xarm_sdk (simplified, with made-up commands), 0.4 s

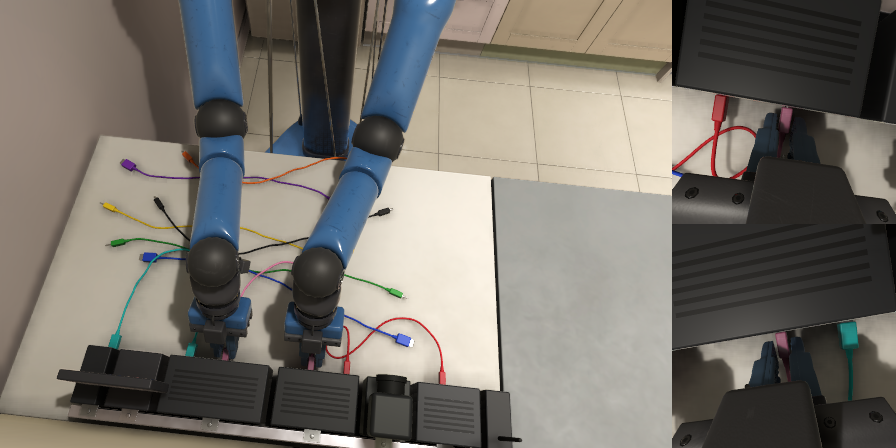R 742 -87 39, 43 1 -90, 1 -100 0, 16. L 739 71 41, 43 0 -90, 1 -100 0, 16. Base. Camera 849 99 888, -41 -1 -91, -11 99 3
right.set_servo_cartesian([742.0, -86.8, 38.9, -179.8, -25.6, 0.4])
right.set_gripper_position(145)
left.set_servo_cartesian([738.9, 71.4, 40.5, -180.0, -25.4, 0.5])
left.set_gripper_position(145)
base.move(0.0, 0.0, 0.0)

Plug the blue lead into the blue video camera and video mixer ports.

right.set_servo_cartesian([742.5, -87.0, 40.9, -179.8, -25.6, 0.4])
left.set_servo_cartesian([739.5, 71.2, 41.9, -179.9, -25.4, 0.5])
base.move(0.2, 0.0, 0.0)
